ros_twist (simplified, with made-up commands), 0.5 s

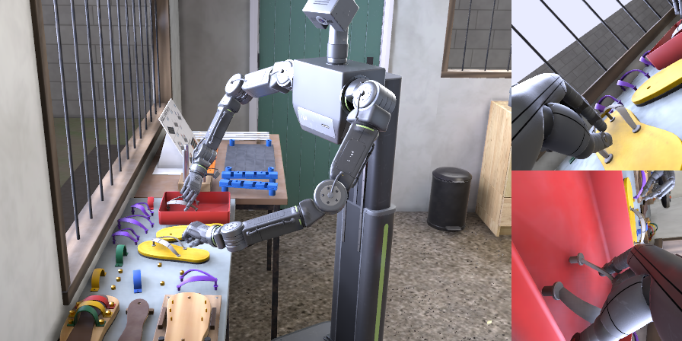R 417 -384 28, 49 -19 -85, 36 93 0, 60, tips 13 -11 103, 13 87 105, 6 37 59, -8 34 51, -18 33 46. L 557 -31 58, 26 -56 -79, -31 72 -62, 0, tips 12 -32 104, 13 -47 105, 5 -37 62, -8 -34 55, -18 -33 50. Base. Camera 1232 1521 894, -47 -81 -34, -87 50 1

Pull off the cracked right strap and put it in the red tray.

right_twist: {linear: {x: 0.001, y: 0.003, z: 0.057}, angular: {x: 0.01, y: 0.00, z: -0.02}}
right_gripper: {position: 0.057}
right_thumb: {thumb_x: -0.003, thumb_y: 0.007, thumb_z: 0.001}
right_index: {index_x: -0.001, index_y: -0.003, index_z: 0.001}
right_middle: {middle_x: 0.000, middle_y: 0.000, middle_z: 0.004}
right_ring: {ring_x: 0.000, ring_y: 0.000, ring_z: 0.005}
right_little: {little_x: 0.000, little_y: 0.000, little_z: 0.003}
left_twist: {linear: {x: 0.000, y: 0.000, z: 0.000}, angular: {x: 0.00, y: 0.00, z: 0.00}}
left_gripper: {position: 0.000}
left_thumb: {thumb_x: 0.000, thumb_y: 0.000, thumb_z: 0.000}
left_index: {index_x: 0.000, index_y: 0.000, index_z: 0.000}
left_middle: {middle_x: 0.000, middle_y: 0.000, middle_z: 0.000}
left_ring: {ring_x: 0.000, ring_y: 0.000, ring_z: 0.000}
left_little: {little_x: 0.000, little_y: 0.000, little_z: 0.000}
cmd_vel: {linear: {x: 0.000, y: 0.000}, angular: {z: 0.000}}
